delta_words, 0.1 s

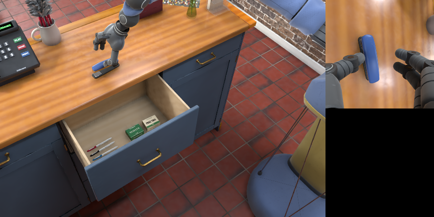R -249 924 1025, -50 85 15, -40 -38 83, 61, tips 0 -42 177, 15 41 178, -15 41 178. Camera 1339, 1 78 62, 100 -1 0

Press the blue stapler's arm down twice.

R left 24 up 6 away 1 tipnear 7 ccw 1 tipright 2 close 1t500501500i500501500m500500500
